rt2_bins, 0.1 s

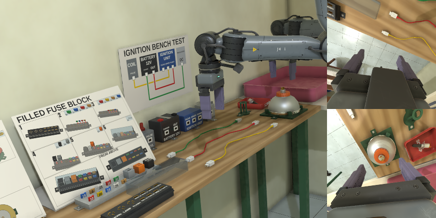R 281 -326 170, 0 0 -100, 90 -43 0, 94. L 337 318 196, 0 0 -100, 0 -100 0, 94. Base. Camera -175 1475 547, 50 -83 -25, -87 -49 -11

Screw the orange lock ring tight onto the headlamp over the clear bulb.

1 128 128 128 128 128 128 0 128 128 128 128 128 128 0 128 128 128
